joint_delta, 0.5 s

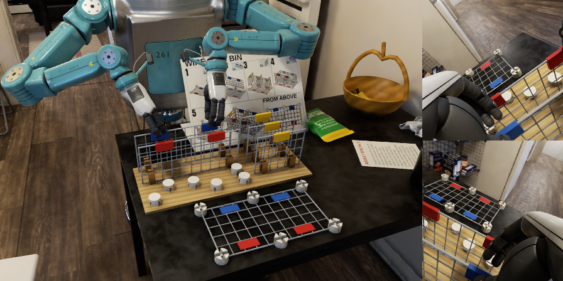R joints 53 51 -49 137 44 -80 77, 442 -131 155, -5 37 -93, 100 1 -5, 24, tips 15 28 124, 21 66 125, 4 67 125. L joints 89 26 -86 126 45 -91 100, 444 19 156, -5 -17 -98, -100 2 5, 23, tips 15 -28 124, 21 -66 125, 4 -66 126. Torso joints 232. Camera 1319 -299 681, -79 29 -54, 34 94 0

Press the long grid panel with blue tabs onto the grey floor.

R468503487489463530495486t500507500i500490500m500493500 L476501482492468515501483t500491500i500510500m500511500
